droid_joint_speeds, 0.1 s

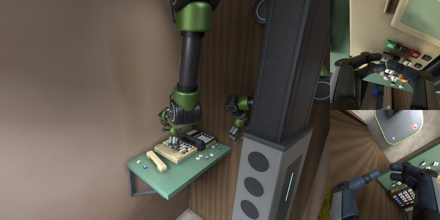R joints -18 -42 119 -31 -103 -51, 153 -255 928, 0 0 -100, 36 93 0, 18, tips 0 -18 130, 12 17 131, -12 17 130. L joints -24 3 72 37 -57 125, 412 -6 848, -17 -2 -98, 38 -92 -5, 4, tips 0 12 128, 12 -15 131, -12 -4 129. Torso joints 826. Base. Camera -318 615 1392, 77 -56 -30, -59 -81 0

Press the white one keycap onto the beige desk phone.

[0.00, 0.00, 0.00, 0.00, 0.00, 0.00, 0.86, 0.000, 0.000, 0.000, 0.000, 0.000, 0.000, 0.000, 0.000, 0.000, 0.00, 0.01, -0.04, 0.01, 0.02, -0.02, 1.00, 0.000, 0.000, 0.000, 0.000, 0.000, 0.000, 0.000, 0.000, 0.000, 0.000, 0.000, 0.000, 0.00]
